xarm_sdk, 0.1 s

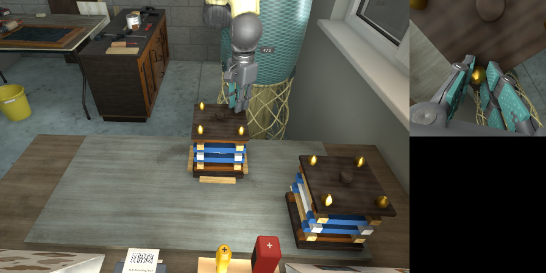R 569 -114 1047, 1 0 -100, -75 -66 -1, 21. Base. Camera 1260 -151 1514, -74 -8 -67, -11 99 0
arm.set_servo_cartesian([568.6, -114.3, 1046.6, -179.3, -0.2, -48.8])
arm.set_gripper_position(156)
base.move(0.0, 0.0, 0.0)

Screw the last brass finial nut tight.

arm.set_servo_cartesian([569.4, -115.2, 1047.4, -179.3, -0.2, -42.3])
arm.set_gripper_position(233)
